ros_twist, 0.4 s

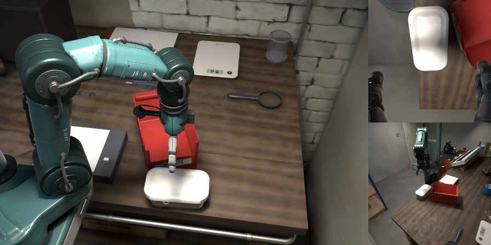R 348 259 219, 0 0 -100, -6 100 0, 106, tips 0 -64 122, 10 63 123, -10 63 123. Camera 460 -301 897, -11 68 -72, 99 15 -1

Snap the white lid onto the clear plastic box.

finished: true
